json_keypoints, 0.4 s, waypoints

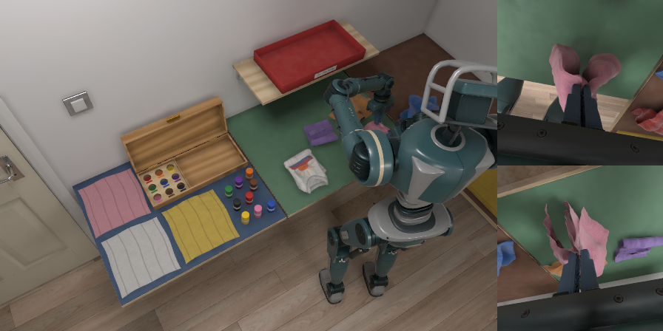R 351 -73 159, 42 15 -89, -34 94 1, 4. L 434 -46 155, -23 -7 -97, 32 -95 -1, 2. Base. Camera -598 735 1570, 53 -10 -84, -17 -99 2
{"right": {"points": [300.9, -91.5, 266.3, 355.3, -84.3, 158.9, 347.2, -61.6, 159.0]}, "left": {"points": [462.2, -37.7, 271.0, 437.8, -56.2, 154.4, 430.6, -35.1, 154.7]}, "base": [0.0, 0.0, 0.000]}

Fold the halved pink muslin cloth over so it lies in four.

{"right": {"points": [299.9, -95.0, 267.4, 353.5, -84.8, 159.8, 343.5, -60.7, 160.2]}, "left": {"points": [457.5, -31.2, 272.0, 434.7, -52.5, 155.4, 425.3, -28.7, 155.7]}, "base": [-0.1, 0.1, 0.000]}
